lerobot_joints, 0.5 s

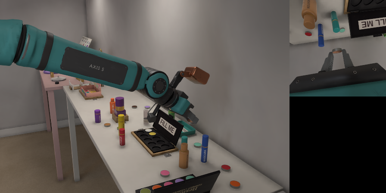R joints 11 -1 113 1 21 -2, 775 -141 147, 73 -14 -67, 18 98 -1, 29. Camera 79 -654 492, 65 70 -30, 73 -68 0
{"j1.pos": 11.3, "j2.pos": -1.3, "j3.pos": 112.5, "j4.pos": 0.8, "j5.pos": 20.6, "j6.pos": -1.6, "grip.pos": 26}

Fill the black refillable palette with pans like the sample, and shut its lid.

{"j1.pos": 6.7, "j2.pos": -1.3, "j3.pos": 115.3, "j4.pos": 37.5, "j5.pos": 24.4, "j6.pos": -48.5, "grip.pos": 24}
